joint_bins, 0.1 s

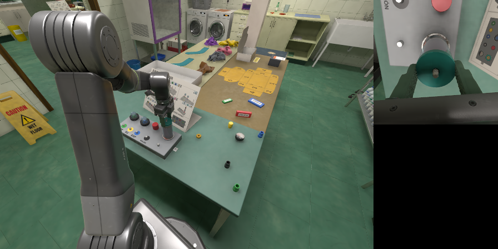R joints 53 36 84 0 60 -68, 308 -442 161, 0 0 -100, 25 -97 0, 54. Torso joints 472. Base. Head -52 45. Camera -119 -66 696, 43 -56 -71, -79 -62 0

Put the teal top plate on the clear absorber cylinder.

128 128 128 128 128 128 168 128 128 128 128 128 128
